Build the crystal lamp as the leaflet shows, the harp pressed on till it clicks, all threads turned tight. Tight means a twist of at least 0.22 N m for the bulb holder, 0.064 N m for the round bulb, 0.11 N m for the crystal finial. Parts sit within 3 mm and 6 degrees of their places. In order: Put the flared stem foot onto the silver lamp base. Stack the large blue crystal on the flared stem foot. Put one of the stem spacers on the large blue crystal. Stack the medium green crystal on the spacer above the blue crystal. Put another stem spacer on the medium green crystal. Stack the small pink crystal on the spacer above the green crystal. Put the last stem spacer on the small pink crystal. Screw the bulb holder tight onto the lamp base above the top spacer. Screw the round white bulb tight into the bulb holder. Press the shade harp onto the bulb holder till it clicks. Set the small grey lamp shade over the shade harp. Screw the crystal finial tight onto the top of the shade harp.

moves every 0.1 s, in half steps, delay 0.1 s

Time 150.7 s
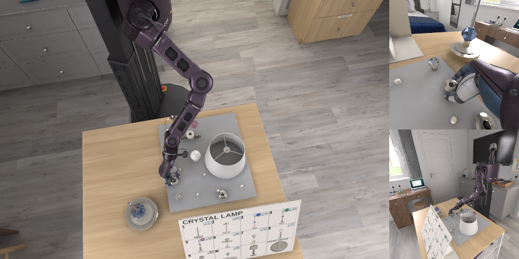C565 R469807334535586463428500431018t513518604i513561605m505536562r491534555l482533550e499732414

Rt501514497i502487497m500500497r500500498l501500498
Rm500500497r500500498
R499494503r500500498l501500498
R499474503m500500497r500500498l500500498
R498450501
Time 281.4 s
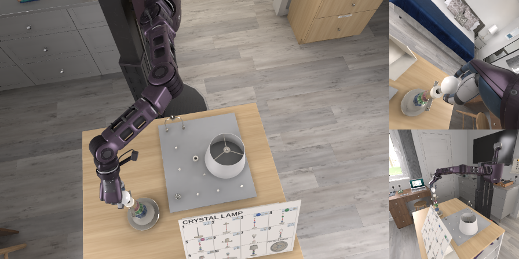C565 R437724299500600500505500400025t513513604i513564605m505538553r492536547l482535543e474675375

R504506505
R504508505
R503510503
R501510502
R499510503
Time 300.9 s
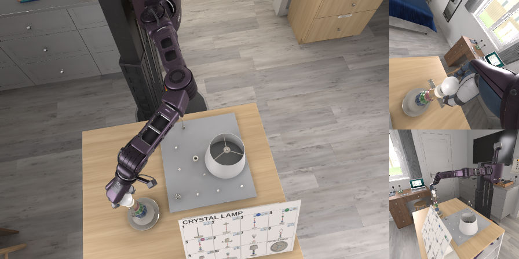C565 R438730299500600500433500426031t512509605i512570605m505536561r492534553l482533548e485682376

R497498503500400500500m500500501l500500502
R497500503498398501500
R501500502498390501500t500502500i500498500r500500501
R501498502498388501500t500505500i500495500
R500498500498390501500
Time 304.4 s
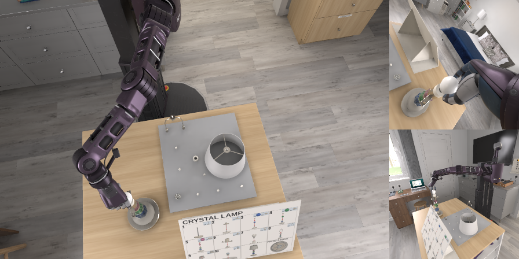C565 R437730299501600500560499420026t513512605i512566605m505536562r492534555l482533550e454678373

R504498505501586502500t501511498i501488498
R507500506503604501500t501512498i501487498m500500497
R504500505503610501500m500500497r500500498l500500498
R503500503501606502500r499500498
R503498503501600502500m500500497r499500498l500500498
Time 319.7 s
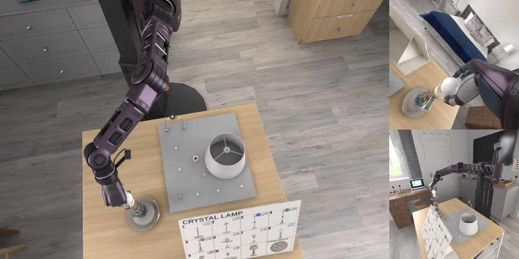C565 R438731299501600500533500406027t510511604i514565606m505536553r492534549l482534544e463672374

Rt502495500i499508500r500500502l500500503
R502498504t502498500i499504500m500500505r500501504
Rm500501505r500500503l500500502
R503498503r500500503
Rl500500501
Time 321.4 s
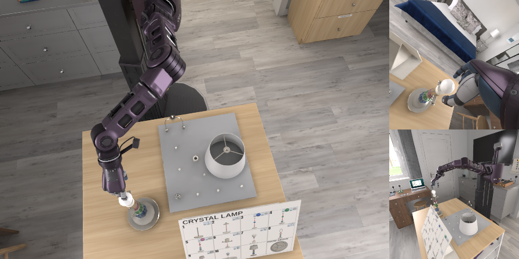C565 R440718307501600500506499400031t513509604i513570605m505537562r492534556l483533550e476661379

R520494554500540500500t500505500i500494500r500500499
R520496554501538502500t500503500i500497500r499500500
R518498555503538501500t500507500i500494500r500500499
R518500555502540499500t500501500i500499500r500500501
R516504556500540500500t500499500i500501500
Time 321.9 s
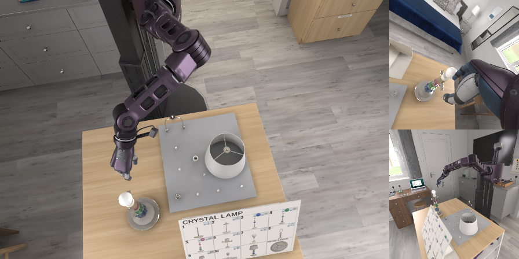C565 R445717319500600499474499403025t513514604i513565605m505537562r492534555l482533550e494656388

R518508555500540500500i500502500
R517512553503538501500
R517514552503538501500e548520528
R515516552500540500500r500500499
R515518552500540500500
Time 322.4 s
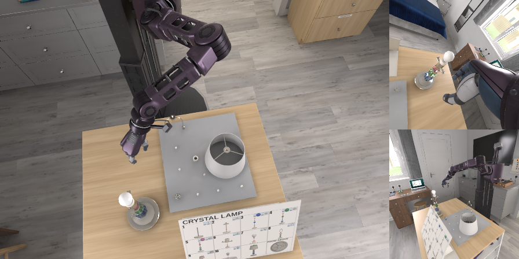C565 R449720334500600499439499421026t513513604i513566605m505537562r492534556l483533550e509660397

R515520552502538499500
R516520550502538499500
R516522550500540500500
R516524550500540500500
R513524549500540500500
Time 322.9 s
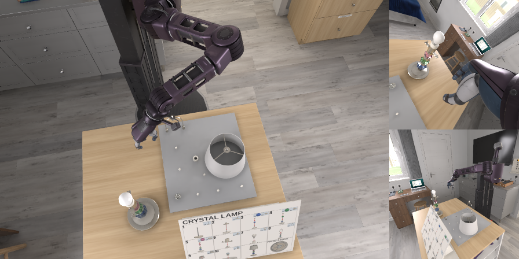C565 R453726347500600499415499447026t513513604i513566605m505537562r492534555l483533550e521670405

R513526549502540499500
R513526549502540499500
R513526549500538500500
R513526549500540500500
R514528546502540499500
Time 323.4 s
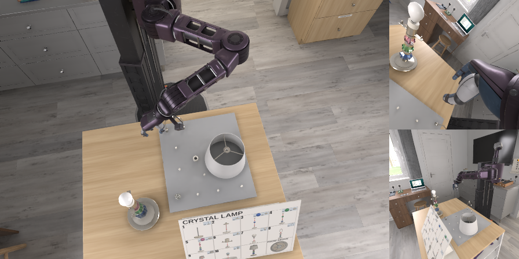C565 R457732358499600499403499476026t513513604i513566605m505537562r492534555l483533550e528683412

R514528546502540499500
R512528547500538500500
R513528549500540500500e506520515
R515528548501540497500e505520513
R514528546501540497500e503504507
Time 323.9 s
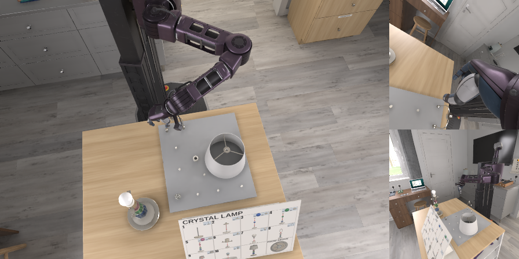C565 R461740371499600499401499516026t513513604i513566605m505537562r492534555l483533550e531692418

R514528544500538500500e502486506
R514528544500538500500e503472501
R514530546500540500500e499464498
R512530547502540499500e497462493
R514530546502540499500e493470488
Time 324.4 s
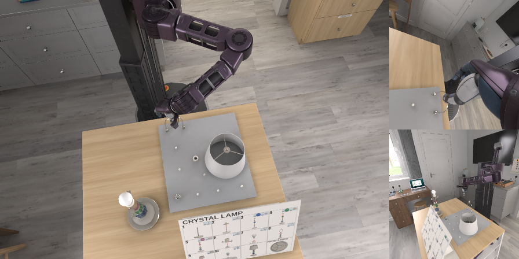C565 R465748383499600499413500550026t513513604i513566605m505537562r492534555l483533550e532689420

R514530544500540500500e493476488
R514532544500538500500e492478486
R513534542499538498500
R510536541499540498500
R508538536500538500500
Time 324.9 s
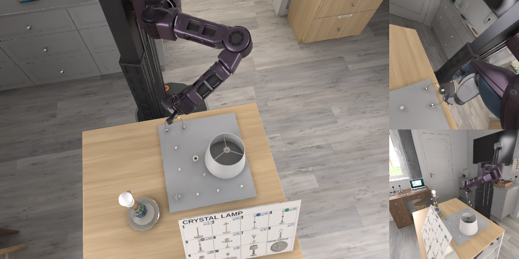C565 R469757393500600499436500576026t513513604i513566605m505537562r492534555l483533550e530683417

R504540526502536499500e489512472
R502530516502526499500e486500471
hold
hold
R500498504499500498500
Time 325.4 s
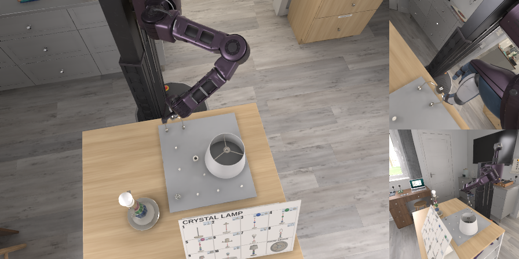C565 R469764398499600500454499589026t513513604i513566605m505537562r492534555l483533550e528686412

hold
Rt500501500i500499500
R497512499t500503500i500497500
R492534497t501509499i501491499m500500499r500500499l500500499
R490546497t500504500i500496500m500499500r499500500l499500500
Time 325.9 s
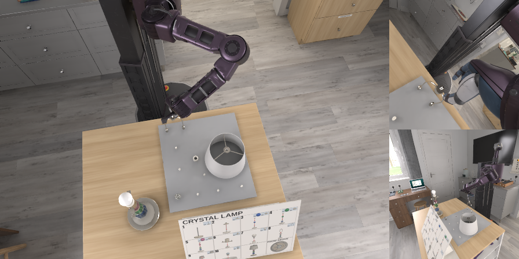C565 R469766398500600500454500589023t513514604i513564605m505537562r492534555l483533550e528686412

R493544499t501510499i501491499m500500499r500500499l500500499
R496536500t499497500i499503500m500500501r500500501l500500501
R499528503t499499500i499501500
R499518503t499502501i499498501
Rt500503500i500497500
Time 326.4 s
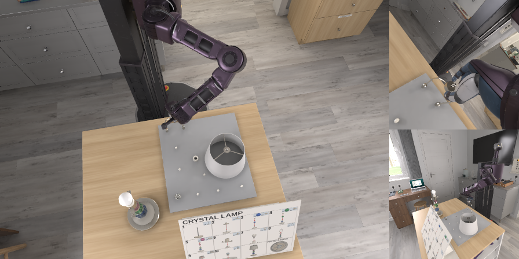C565 R468776398500600500454500589017t513519604i513560605m506537562r492534556l482533550e526694409

Rt500504500i500495500
Rt500501500i500498500
Rt501507499i501492499m500500499r500500499l500500499
Rt501513497i502487496m500500497r500500497l501500498
Rt501517495i502484494
Rm500500497l501500498
Rt502518495i503485495m500500497r500500498l500500498
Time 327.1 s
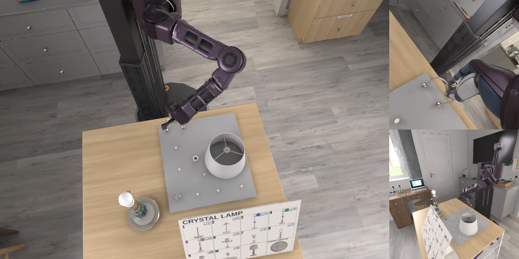C565 R468776397500600500454500589010t513523604i513554605m506537560r492534554l482533549e526695409

Rt502517495r500500498
Rm500500497r500500498l500500498
R496500502i502484495r500500498
hold
Rt501516495m500500498r500500498l500501498
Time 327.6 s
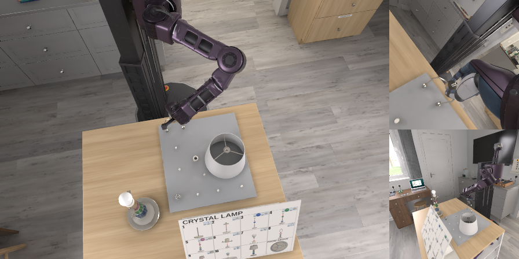C565 R468776397500600500454500589009t513524604i514554605m506537556r492533551l482533546e526695409

hold
hold
R498472501m500501498r500501498l500501499e503476501
R499444498500494500500e507458508
R495424483500482500500
R492420464500470500500
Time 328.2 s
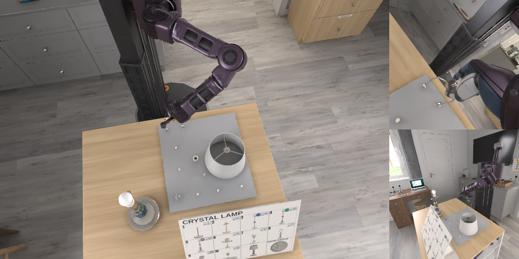C565 R468771397500600500453500588009t513524604i513554605m506538553r492534548l482535544e527691409

R491420445500462500500t502516495r499501499l500501499
R490426433500460500500e499464503
R486432424498460501500e489468489
R485436420498458501500e488470487
R485438420498458501500e484474483
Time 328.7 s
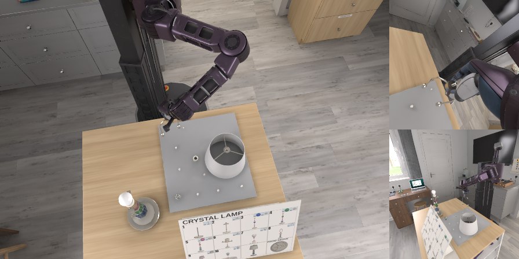C565 R466753384501600500430500572009t513524604i513554605m506538553r491535547l482536543e527681411

R486438422500460500500e484476481
R486440422500460500500e480476478
R486438417498460501500e477476475
R486440417498460501500e474474474
R487442419498460501500e469470472
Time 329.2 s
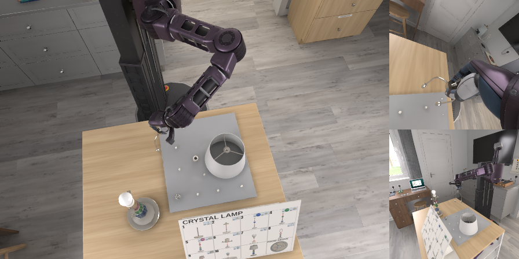C565 R461735360501600500408500538009t513524604i513554605m506538553r491535547l481536543e522674406

R487442419498460501500e469476472
R486442417498460501500e470492469
R485444415498460501500
R483448414498460501500
R474452415497460499500e450492458
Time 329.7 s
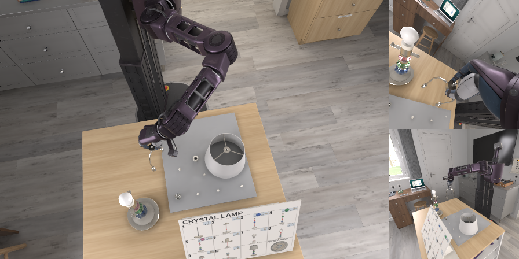C565 R458722340500600501400500507009t513524604i513554605m506538553r491535547l481536543e514669398

R468458416497460499500
R459466415498460501500
R452474418498460501500
R448484424499462498500
R449492432499466498500e414496459
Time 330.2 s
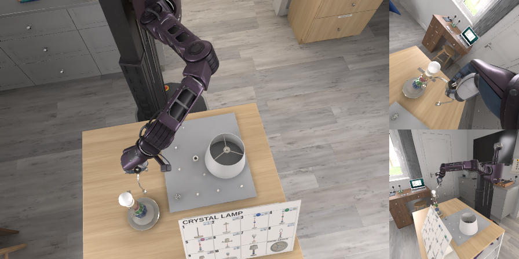C565 R450711317499600501404500471009t513524604i513554605m506538553r491535547l481536543e498666386

R453498442497470499500e421502465
R462504453496476500500e433508473
R474512467497480499500
R483518479497484499500
R492512490
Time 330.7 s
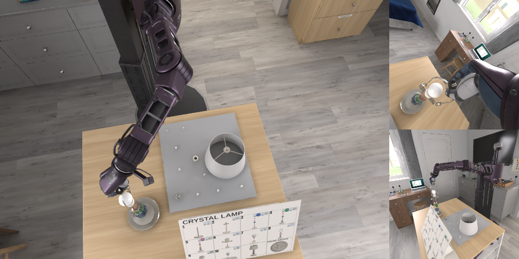C565 R438711301500600501416500445009t513524604i513554605m506538553r491535547l481536543e480666379

hold
hold
hold
hold
hold
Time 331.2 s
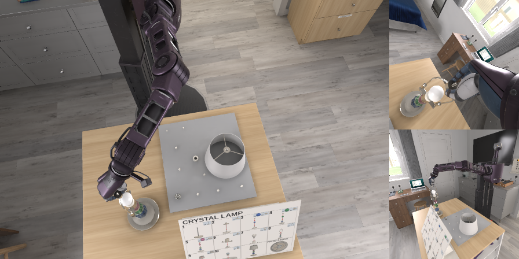C565 R437712299500600500419500442009t513524604i513554605m506538553r491535547l481536543e478667378

hold
hold
Rt503516495r500501500
R502498506
hold
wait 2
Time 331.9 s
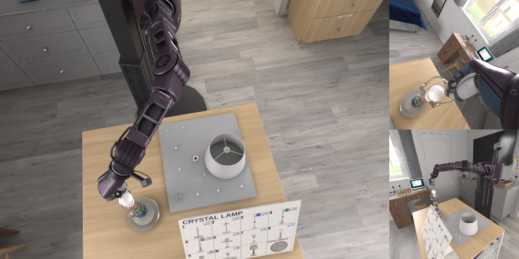C565 R437712299500600500418500442009t514524604i513554605m506538553r491536547l481536543e479667378

R502502504
R500506506
R501508508
R500508506
R502508504
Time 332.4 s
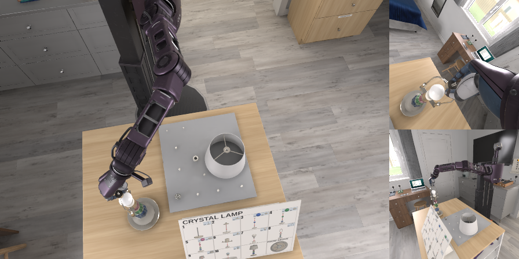C565 R437714300500600500418500442009t514524604i513554605m506538553r491536547l481536543e480667378

R502508504
R502508504501500502500
R503508501
R503508501503500501500
hold
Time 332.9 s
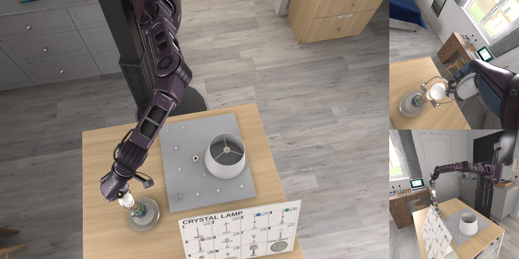C565 R437716300499600500419499442009t514524604i513554605m506538553r491536547l481536543e480669378

hold
hold
R502498504t501519494i503481493
R502500504t502525490i504476489
Rt502526490i504475489
R502502504t502526489i504474488
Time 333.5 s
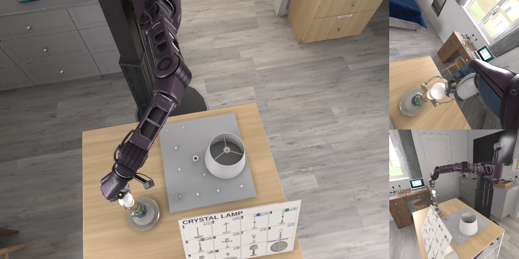C565 R437717300499600501419500442009t514524604i514554605m506538553r491536547l481536543e480669378

R502504504i505475489
R501506502
R499506503
R499508503
R499510503
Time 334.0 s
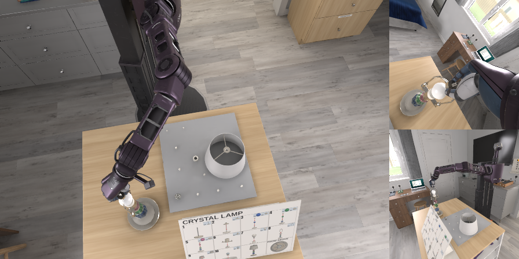C565 R437718299499600501419500442009t514525604i513554605m506538552r491536547l481536543e480670377

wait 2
R500508504
hold
Rt501525490i505474489
R499506503
R499500503
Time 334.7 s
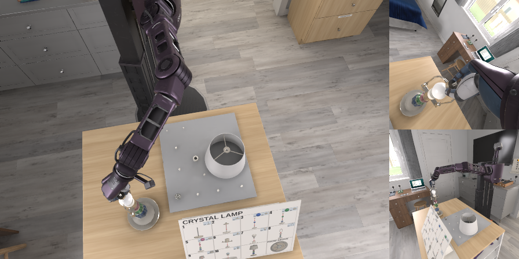C565 R437718299499600500419499442008t514525604i513554605m506538552r491536547l481536543e480670377

R500494504
R500492504
R500494504
hold
hold
R500496504t500513496i503486496
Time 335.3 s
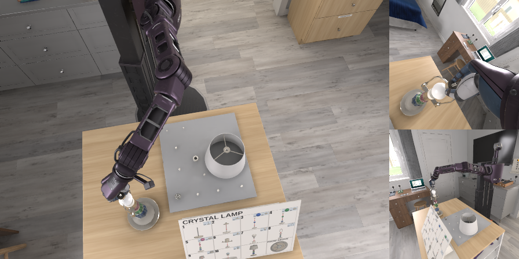C565 R437718299499600501419500442009t514524604i513554605m506538552r491536547l481536543e480670378

R500498504t500499500i500499500
Rt500498500i500502500
R502498504500498500500t500496500i499504500
Rt500493500i500508500m500499502r500500501l500500501
Rt499493500m500499505r500497503l500498504
Rt499496500i500504500m500500506r500498505l500499503
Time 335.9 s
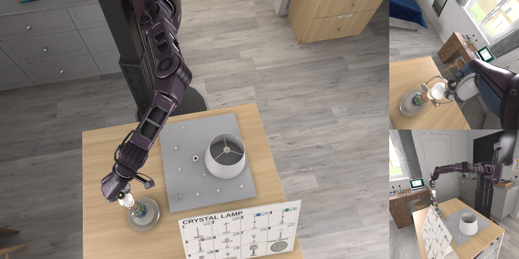C565 R437718299499600501419500441018t514518604i513561606m506537553r491536547l481536543e480670378

Rm500500505r500499503l501498504
R500494504t499496500i500504500m499500505r500500502l500500502
R500472504t499495500i500505500r500500502
R507452508500498500500m500500503l500500501
R531454524498494501500r500500502l500500501e530464520
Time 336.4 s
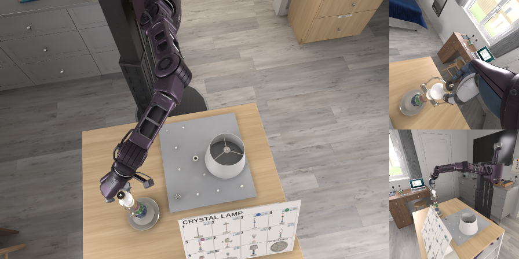C565 R437714300499600501419500441027t513512604i513567606m505537561r491534552l481534547e480669378

R557472546498490501500r500500502e563452539
R581498560500486500500l501500501
R589520565501486502500r500500502
R586534564501486502500
R584540563502486499500e565484554
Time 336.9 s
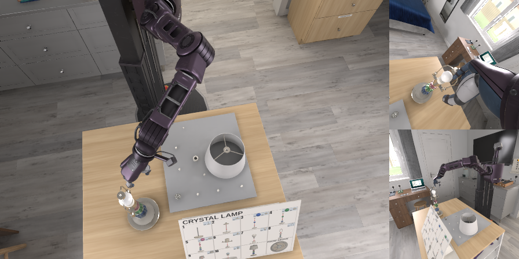C565 R455712312498600500426499433029t512511604i513568606m506537562r491534555l482534549e496659389

R581542562502484499500l500499501
R581546562502484499500
R581550560502486499500
R579554556501486497500
R576556555499486498500e536504541
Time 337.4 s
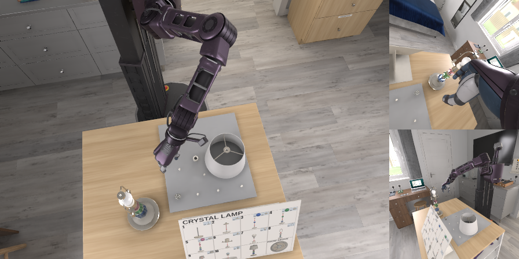C565 R476725327499600500435499424029t512511604i513568606m506537562r491534556l482533550e513656403

R576560555500484500500e533508538
R574562554500484500500
R573564552502486499500
R573564552502486499500
R573564552499484498500
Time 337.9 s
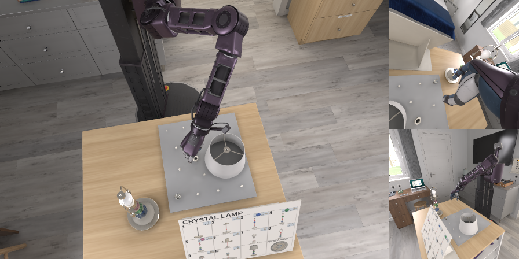C565 R496741341499600500446499416029t512511604i513568606m506537562r491534556l482533550e522660414

R572562555499484498500
R569562554502486499500
R566558551502486499500
R562554546499488498500
R553548541499490498500
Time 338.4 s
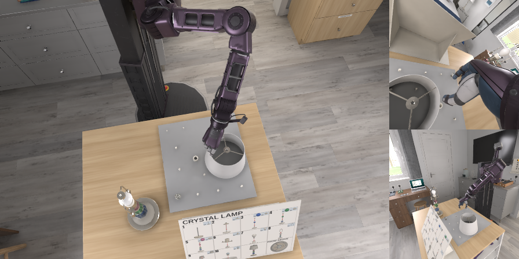C565 R514758354499600500458500409029t512511604i513568606m506537562r491534556l482533550e531669425

R544544534500490500500
R536540524500490500500
R526534515499494498500e504522500
R512520508e500508494
R502508504502498499500e499504492
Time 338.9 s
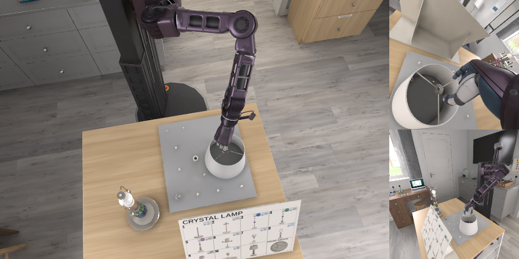C565 R524769361500600500465499406029t512511604i513568606m506537562r491534556l482533550e535678431

Re499498498
hold
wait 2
R498498501
R497498499
hold
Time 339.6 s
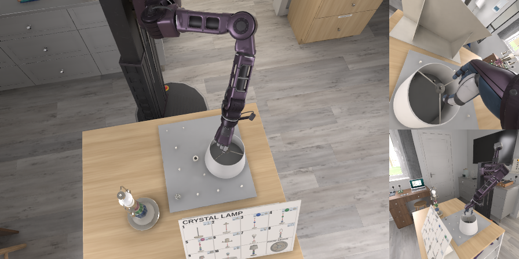C565 R524769361500600501465500406029t512511604i513568606m506537562r491534556l482533550e535678431

hold
hold
R503518503t500503500i500497500
R505540502t501507499i501494499m500500498r500500498l500500498
R505546502t500503500i500498500m499500500r500501500l501500500
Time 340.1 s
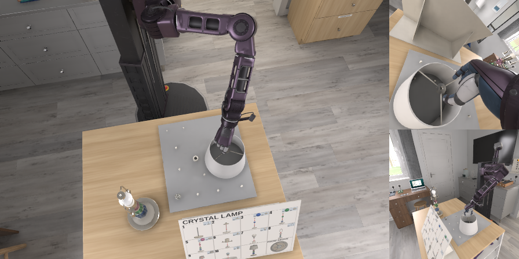C565 R525772360500600501465500406027t512512604i513566606m506537562r491534556l482533550e535680430

R504540500497500499500t500507499i500494499m500500498r500501498l500500499
R501532502t500499500i500501500m500500501r500500501l500500501
R499524503t500504500i500495500l500500501
R499512503
R499502503500502500500i500496500
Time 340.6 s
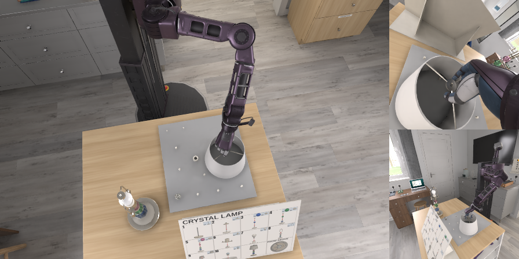C565 R525781360500600500465500406019t513517604i513561605m505537562r492534555l482533550e535689430

Rt500503501i500495500
R499498503500500500500t500503501i500495500
R498498501500498500500t500503500
Rt500501499i500498499
Rt500505498i500495498m500500498r500500498l500500498
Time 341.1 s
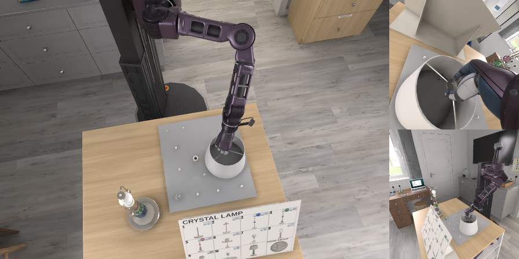C565 R525781360500600500465500406012t513521605i513556606m505537562r492534555l482533550e536690430

R499498503t500505499m500500497
Rt500505499r500500497l501500498
R499498503m500500497l501500498
Rr500500498
Rm500500497r500500498l500500498
R499498503500502500500
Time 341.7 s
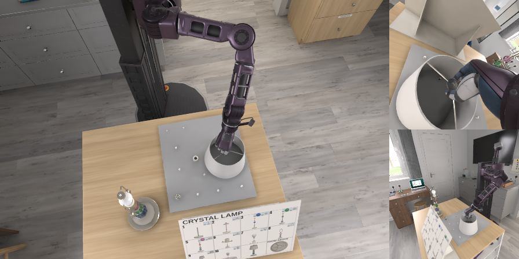C565 R525781360500600500465500406010t513523604i513554604m505537559r492534553l482533547e535690430

hold
hold
Rm500500499r500501499l500501499
hold
R498492501
R498470501
